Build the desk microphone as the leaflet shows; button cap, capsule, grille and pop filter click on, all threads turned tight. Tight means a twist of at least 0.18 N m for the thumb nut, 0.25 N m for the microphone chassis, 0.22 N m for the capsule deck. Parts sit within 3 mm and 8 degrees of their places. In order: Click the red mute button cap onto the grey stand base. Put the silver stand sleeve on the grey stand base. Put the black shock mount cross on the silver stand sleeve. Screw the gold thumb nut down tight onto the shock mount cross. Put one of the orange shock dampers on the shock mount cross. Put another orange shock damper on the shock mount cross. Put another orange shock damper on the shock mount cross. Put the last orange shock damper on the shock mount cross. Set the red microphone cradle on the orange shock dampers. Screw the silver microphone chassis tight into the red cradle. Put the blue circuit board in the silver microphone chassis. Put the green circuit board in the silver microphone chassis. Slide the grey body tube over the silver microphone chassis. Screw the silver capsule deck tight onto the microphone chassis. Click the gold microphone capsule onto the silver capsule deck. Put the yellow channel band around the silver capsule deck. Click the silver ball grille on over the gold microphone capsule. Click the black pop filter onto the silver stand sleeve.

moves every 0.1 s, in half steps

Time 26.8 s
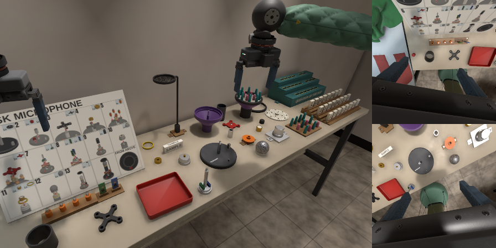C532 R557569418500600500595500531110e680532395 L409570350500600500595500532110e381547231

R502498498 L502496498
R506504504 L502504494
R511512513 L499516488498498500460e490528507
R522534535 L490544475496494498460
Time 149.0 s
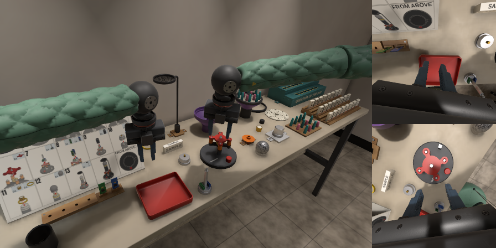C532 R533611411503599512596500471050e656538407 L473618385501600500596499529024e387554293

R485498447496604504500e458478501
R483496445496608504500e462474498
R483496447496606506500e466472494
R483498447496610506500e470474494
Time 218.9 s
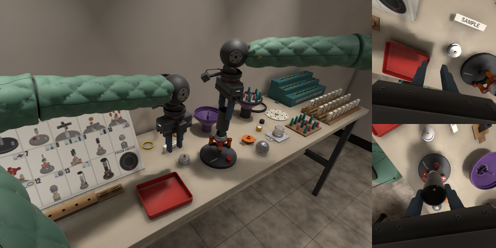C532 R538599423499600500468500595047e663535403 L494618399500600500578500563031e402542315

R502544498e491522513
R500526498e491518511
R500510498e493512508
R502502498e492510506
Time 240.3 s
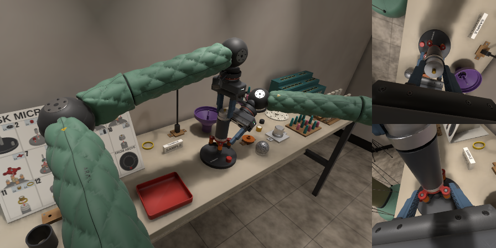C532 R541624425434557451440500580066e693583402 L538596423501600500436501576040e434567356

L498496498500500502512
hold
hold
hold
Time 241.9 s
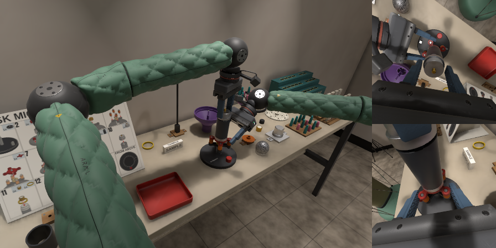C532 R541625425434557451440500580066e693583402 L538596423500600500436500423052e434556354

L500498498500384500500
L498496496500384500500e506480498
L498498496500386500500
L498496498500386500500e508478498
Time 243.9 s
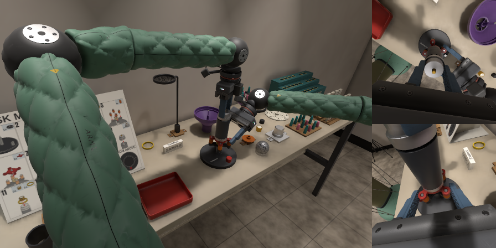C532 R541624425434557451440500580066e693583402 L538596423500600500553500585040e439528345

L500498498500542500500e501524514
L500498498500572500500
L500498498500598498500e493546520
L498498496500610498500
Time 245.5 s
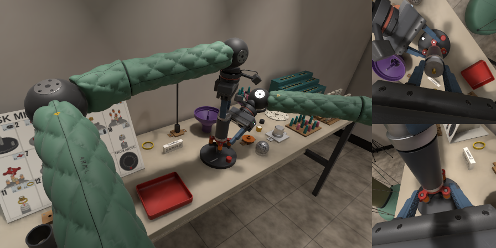C532 R541624425434557450440500580066e693583402 L538596423500600501451501413039e433554353

L498498496496614500500e509534515
L498498496498616502500
L500498496498614502500e509530513
L498498496498616502500
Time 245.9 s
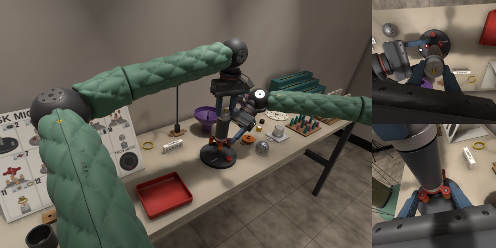C532 R541624425434556450440500580066e693583402 L538596423501600501402501479039e433560354

L498498498498616502500e509532513
L498498498498614502500
L498498496500612502500e509526511
L498498496500596502500
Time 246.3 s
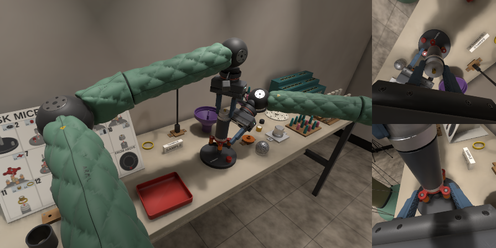C532 R541625426434557451440500580066e693583402 L538596423501600500419501558039e434565356

L498498496500572502500
L500498498500540502500e508510507
L500498498500516502500
hold
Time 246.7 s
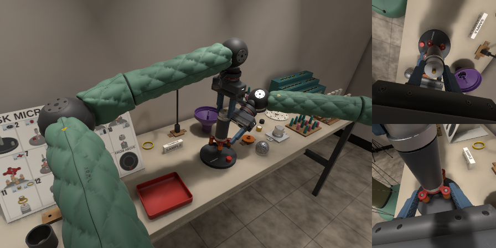C532 R541625426434557451440500580066e693583402 L538596423500600500436500577039e434567357

hold
hold
L498498496500500500513
hold
hold
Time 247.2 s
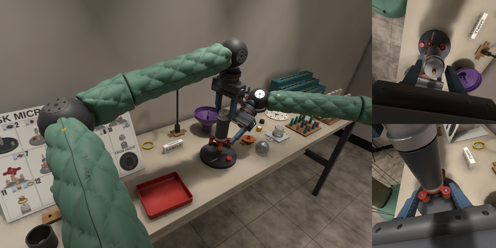C532 R541625425434557451440500580066e693583402 L538596423500600500436500577052e434567356

hold
L500496498500490500500
L500496498500468500500
L498498498500442500500e504494502
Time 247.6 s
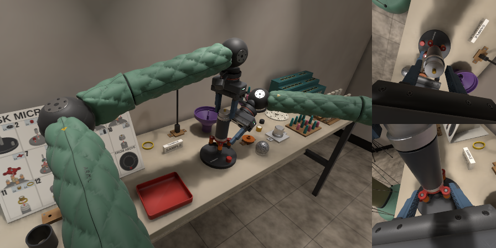C532 R541625425434557451440500580066e693583402 L538596423500600500425500566052e434566356

L498498498500414500500
L500496496500396500500
L500496496500386500500e504486500
L498496498500386502500
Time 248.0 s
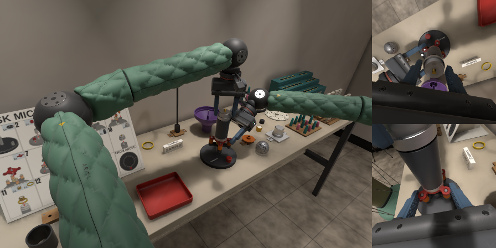C532 R541625425434557451440500580066e693583402 L538596423500600500400500495052e434563355

L498496498500388502500e506482500
L500498498500388500500
L500498498502388500500e504484498
L498496496502384500500
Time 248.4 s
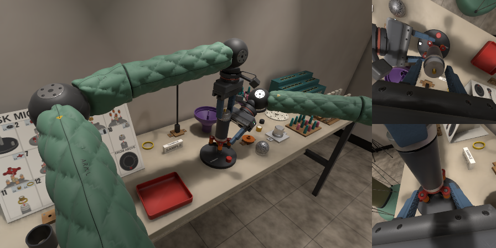C532 R541625426434557451440500580066e693583402 L538596423500600500436500423052e434557354

L498496496500386500500e504482498
L498496498500386500500
L500496498500386500500e508478500
L500498496500386500500
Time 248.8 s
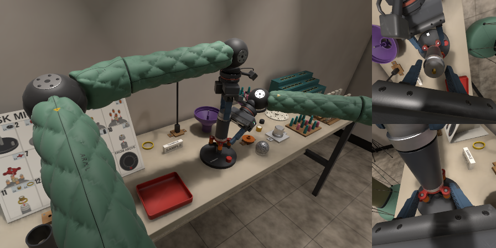C532 R541625425434557451440500580066e693583402 L538596423500600500515500401052e434552352

L498496496500386500500e508476498
L498496498500386500500
L498496498500386500500e510476497
L500498498500384500500
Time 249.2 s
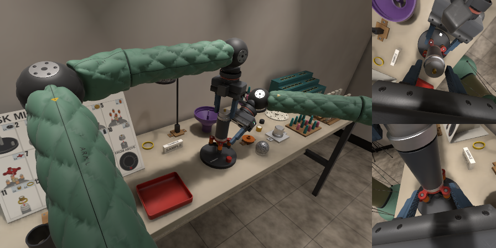C532 R541625425434557451440500580066e693583402 L538596423500600500584500446052e434545350

L500496496500388500500e512474497
L500496496500386500500
L500496498502384500500e514470495
L498498498500388500500
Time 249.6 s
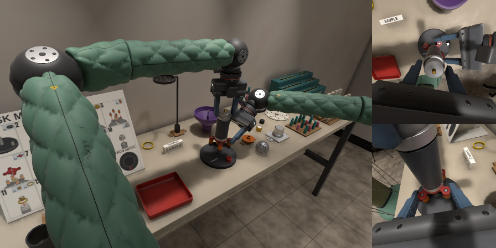C532 R541625425434557451440500580066e693583402 L538596423500600500596500527052e436537348

L498496498500386500500e516470495
L500498496500396500500
L500496496500418500500
L498496498500444500460
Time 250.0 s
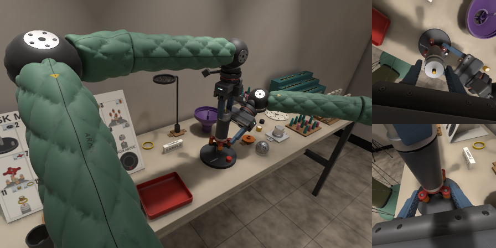C532 R541624425434557451440500580066e693583402 L538596423500600499558500582052e438530346

L498496498502472500460e510494505
L498498496502492500460
L500498496500500500490
L500498498500510500490
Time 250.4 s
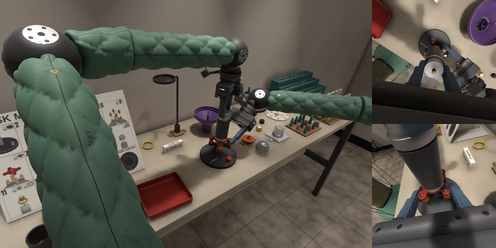C532 R541624425434557451440500580066e693583402 L538596423500600500552500585039e439528345

L500498498500532500490
L498498496500558500500
L498498496500586498500e495542518
L498498496500606498500
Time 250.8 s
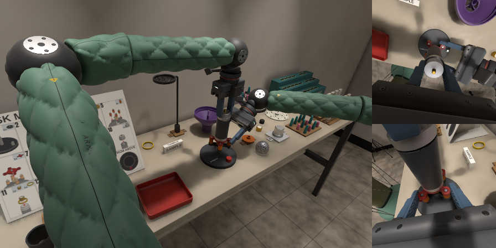C532 R541624425434557451440500580066e693583402 L538596423500600500586500551039e437532346

L500498496500612500500e495550522
L500498496500614500500
L500498496500614500500e499546520
L500498496498614498500
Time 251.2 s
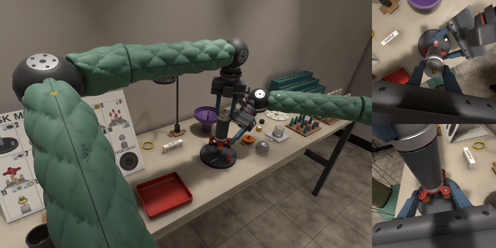C532 R541624425434557451440500580066e693583402 L538596423499600501598501480039e435541349

L500498496498614500500e499544518
L498498496498616500500
L498498496498616498500e501544518
L498498496498614500500
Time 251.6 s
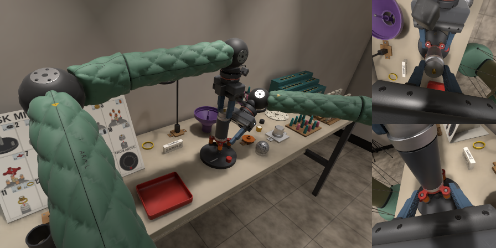C532 R541624425434557451440500580066e693583402 L538596423500600501541501409039e434548351

L500498496498614500500e505538516
L500498496498614500500
L498498496498614500500e505538516
L498498496498614500500
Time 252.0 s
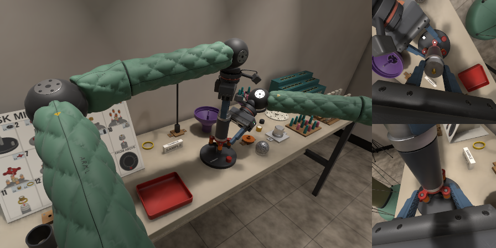C532 R541624425434557450440500580066e693583402 L538596423500600501459501409039e433555353

L498498496498612500500e505536514
L498498496498614500500
L500498496498614502500e509530513
L500498498498614502500
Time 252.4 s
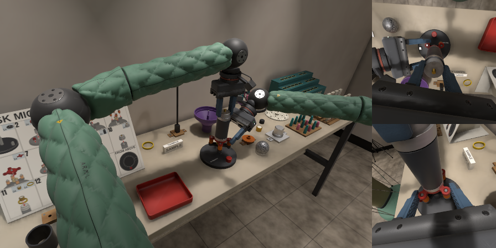C532 R541625425434556450440500580066e693583402 L538596423500600501405501469039e433560355

L498498498498616502500e511526513
L498498498498616500500
L498498496498614500500e509526511
L498498496500604502500
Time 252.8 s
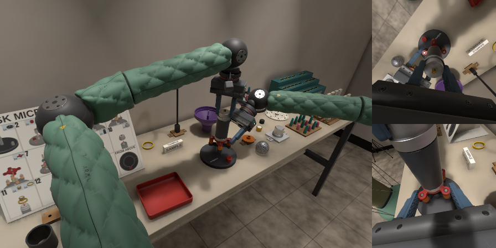C532 R541625426434557450440500580066e693583402 L538596423501600500413501550039e434565356

L500498496500584502500
L500498496500558502500
L498498498500530500500
hold
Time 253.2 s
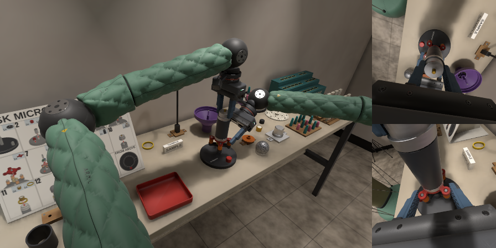C532 R541625426434557451440500580066e693583402 L538596423501600500436501577039e434568357

hold
L500498496
L500498496500500502513
hold
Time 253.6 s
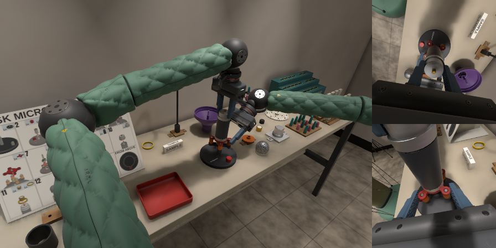C532 R541625426434557451440500580066e693583402 L538596423500600500436500577043e434568357

hold
hold
L498496498500490500500e506496504
L500496498500470500500
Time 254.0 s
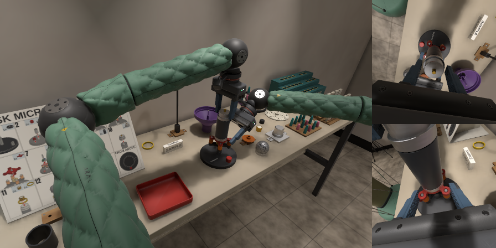C532 R541625426434557451440500580066e693583402 L538596423500600500432500573052e434567357

L500496498500444500500
L500498498500414500500e504494502
L498496498500396500500
L498496496502386500500e502486498
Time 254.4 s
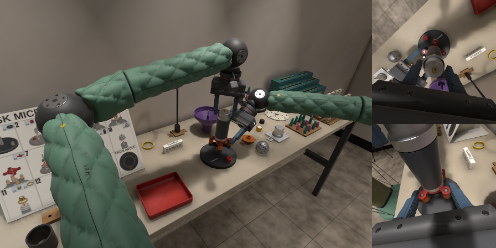C532 R541625425434557451440500580066e693583402 L538596423500600500401500517052e434564356

L498498496500388500500
L498496496500388500500e506482500
L500496498500386500500
L500496498500388500500
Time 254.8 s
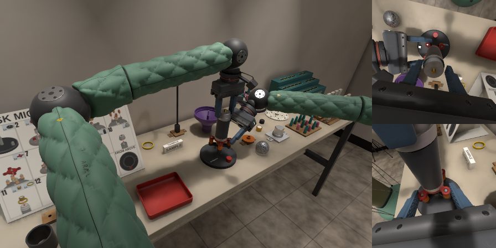C532 R541625425434557451440500580066e693583402 L538596423500600500420500439052e433559354

L500496498500386500500e506484500
L498496498500386500500
L498498496500388502500e504482498
L498498496500388500500
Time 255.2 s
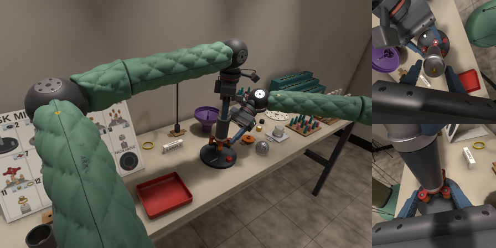C532 R541625425434557451440500580066e693583402 L538596423500600500493500400052e434554353

L500496498500390500500e506480498
L498498498500388500500
L500496498500386500500e510474497
L500498496500386500500
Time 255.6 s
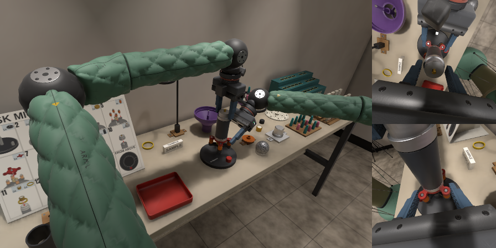C532 R541625426434557451440500580066e693583402 L538596423500600500568500427052e434548351

L498494496500388500500e510474497
L498498498500386500500
L498496498500386500500e512472497
L500498498500388500500
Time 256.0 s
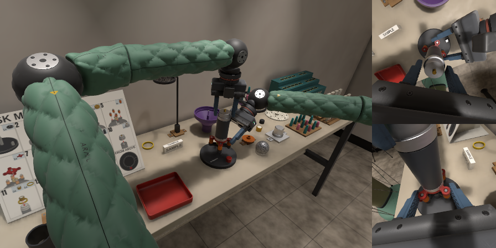C532 R541625426434557451440500580066e693583402 L538596423500600500600500502052e435540349

L500494496500388500500e516472497
L500498496500388500500
L498496498500388500500e518470497
L498496498500388500500
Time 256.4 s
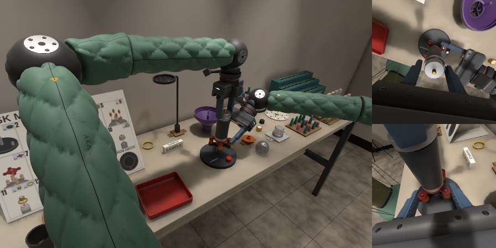C532 R541625426434557451440500580066e693583402 L538596423500600500566500575052e437532346

L500496496502398500500
L500498496502420502500e518478499
L498498498500444500494
L498494498500472500500
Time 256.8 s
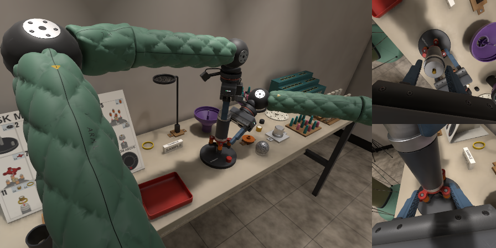C532 R541624425434557451440500580066e693583402 L538596423500600500518500598052e440525344

hold
L500498498500500500494
hold
L500498496500502500494
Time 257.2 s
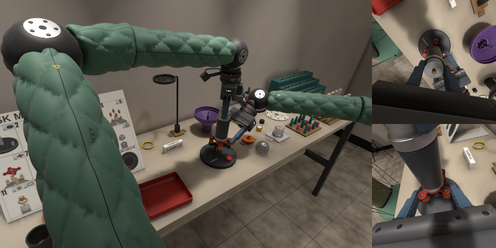C532 R541625426434557451440500580066e693583402 L538596423500600500517500598040e440525344

hold
L498498496500500500494
L498498496500508500500
L500498498500530500500
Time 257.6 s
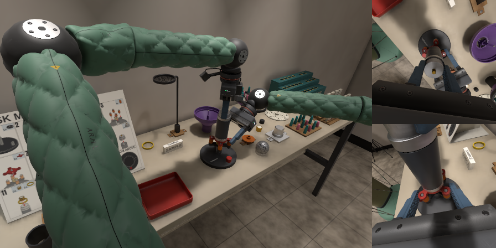C532 R541625425434557451440500580066e693583402 L538596423500600500522500597040e440525344

L500498498500558500500e499530518
L500498496500588498500
L500498496500608498500e489550521
L498498498500610500500
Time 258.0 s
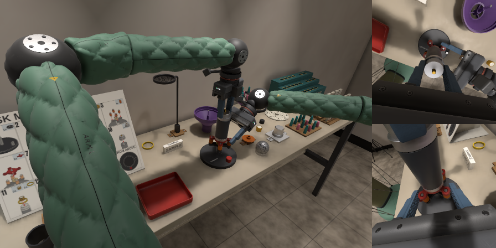C532 R541625425434557451440500580066e693583402 L538596423500600500571500571040e437532346

L500498496500612500500e495550522
L500498496500614500500
L500498496498616500500e497548520
L500498496498612500500
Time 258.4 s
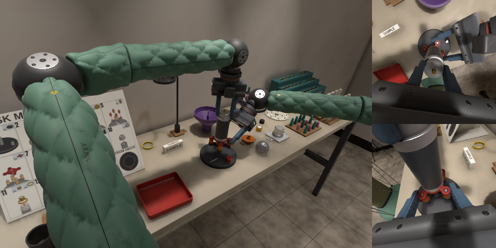C532 R541624425434557451440500580066e693583402 L538596423500600500599501485040e435540349

L500498496498612500500e499544518
L498498496498616498500
L498498496498614498500e501544518
L498498496498612500500
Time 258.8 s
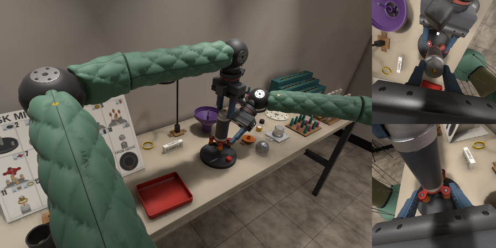C532 R541624425434557451440500580066e693583402 L538596423500600501554501416040e434548351

L500498496498616500500e503538516
L500498496498614500500
L500498496498614498500e503538514
L498498496498614498500
